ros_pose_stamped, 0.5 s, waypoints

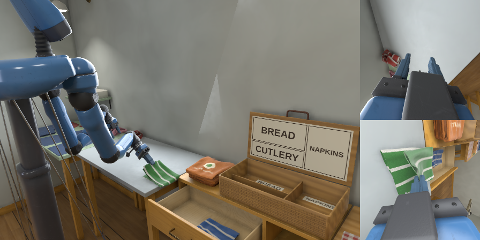R 493 -74 879, 16 -71 -69, 1 -70 72, 3. L 508 357 981, 39 15 -91, -92 3 -39, 49. Base. Camera -356 -1269 1547, 66 71 -27, 72 -69 -7
right_pose: {position: {x: 0.4931, y: -0.0740, z: 0.8791}, orientation: {x: 0.918, y: 0.034, z: 0.073, w: 0.388}}
right_gripper: {position: 0.0027}
left_pose: {position: {x: 0.5076, y: 0.3575, z: 0.9809}, orientation: {x: -0.691, y: 0.690, z: -0.089, w: 0.196}}
left_gripper: {position: 0.0489}
base: {forward: 0.0000, left: 0.0000, turn_left: 0.000}

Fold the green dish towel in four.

right_pose: {position: {x: 0.4959, y: -0.0685, z: 0.8675}, orientation: {x: 0.911, y: 0.032, z: 0.064, w: 0.406}}
right_gripper: {position: 0.0001}
left_pose: {position: {x: 0.5076, y: 0.3573, z: 0.9818}, orientation: {x: -0.689, y: 0.691, z: -0.089, w: 0.200}}
